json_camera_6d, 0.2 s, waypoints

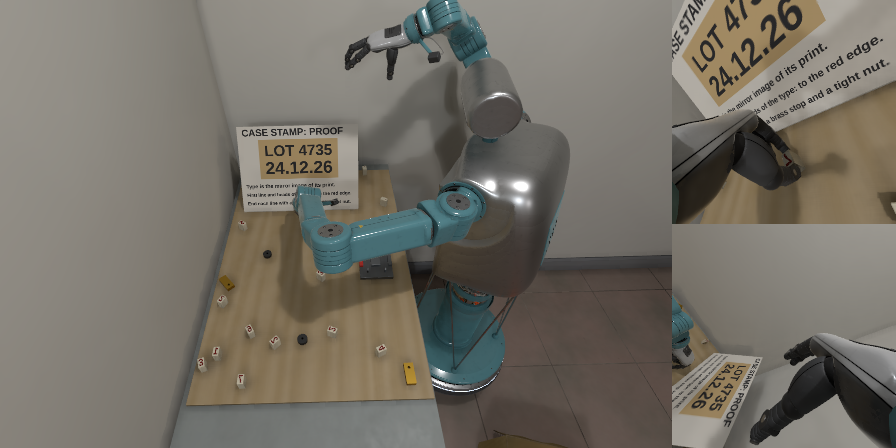R 89 -408 953, -28 37 89, -96 -17 -23, 96, tips 15 -12 123, 21 106 124, 4 106 125. L -111 -11 1248, 2 69 72, 44 64 -63, 10, tips 15 -29 124, 16 -65 126, 6 -43 74. Base. Camera 925, -1 -70 -72
{"right": {"position": [0.089, -0.408, 0.953], "rotation": [-0.064, 0.913, -0.403, -0.959, -0.168, -0.230], "gripper": 0.096, "thumb": [0.015, -0.012, 0.123], "index": [0.021, 0.106, 0.124], "middle": [0.004, 0.106, 0.125]}, "left": {"position": [-0.111, -0.011, 1.248], "rotation": [0.896, -0.331, 0.297, 0.444, 0.640, -0.628], "gripper": 0.010, "thumb": [0.015, -0.029, 0.124], "index": [0.016, -0.065, 0.126], "middle": [0.006, -0.043, 0.074]}, "base": [0.000, 0.000, 0.000]}

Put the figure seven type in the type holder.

{"right": {"position": [0.089, -0.408, 0.954], "rotation": [-0.064, 0.913, -0.403, -0.959, -0.168, -0.230], "gripper": 0.096, "thumb": [0.015, -0.012, 0.123], "index": [0.021, 0.106, 0.124], "middle": [0.004, 0.106, 0.125]}, "left": {"position": [-0.111, -0.017, 1.242], "rotation": [0.896, -0.331, 0.297, 0.444, 0.639, -0.628], "gripper": 0.000, "thumb": [0.015, -0.035, 0.123], "index": [0.016, -0.059, 0.125], "middle": [0.006, -0.043, 0.071]}, "base": [0.000, 0.000, 0.000]}
